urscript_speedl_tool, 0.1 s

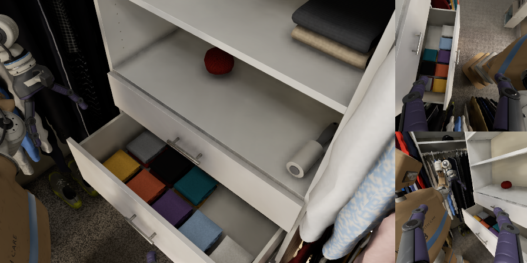R -137 568 188, -37 7 92, 90 25 35, 126, tips 0 -74 146, 0 74 147. L -328 648 569, 35 90 -26, -55 -3 -84, 126, tips 0 75 146, 0 -74 147. Camera 1848, 1 77 64, 100 -1 0

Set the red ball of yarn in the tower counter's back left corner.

speedl(in_tool([-0.070, 0.021, -0.005, 0.00, 0.00, 0.00]), a=5) # right
rq_move(0) # right
set_thumb([0.000, 0.000, 0.000]) # right
set_index([0.000, 0.000, 0.000]) # right
speedl(in_tool([-0.036, 0.009, 0.068, 0.00, 0.00, 0.00]), a=5) # left
rq_move(0) # left
set_thumb([0.000, 0.000, 0.000]) # left
set_index([0.000, 0.000, 0.000]) # left
